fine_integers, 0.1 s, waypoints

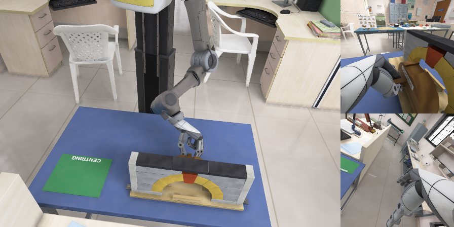R 488 -376 495, 0 0 -100, 100 0 0, 104, tips 9 -10 133, 25 112 135, 7 113 135, -11 113 131. L 559 469 60, 55 16 -82, 29 -96 0, 11, tips 16 -37 134, 23 -64 136, 8 -64 135, -11 -47 60. Base. Camera 1141 606 799, -70 -27 -66, -39 92 4
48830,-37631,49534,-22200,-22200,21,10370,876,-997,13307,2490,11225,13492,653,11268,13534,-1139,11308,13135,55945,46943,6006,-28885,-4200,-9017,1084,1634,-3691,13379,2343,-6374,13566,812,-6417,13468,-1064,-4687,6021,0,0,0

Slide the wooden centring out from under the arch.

48833,-37564,49543,-22212,-22210,24,10370,877,-993,13308,2491,11222,13493,654,11266,13535,-1140,11305,13136,53424,46148,7296,-28978,-4093,-9040,0,1934,-7494,11380,2148,-4302,12679,612,-4717,12668,-1063,-4718,6022,-5,5,1
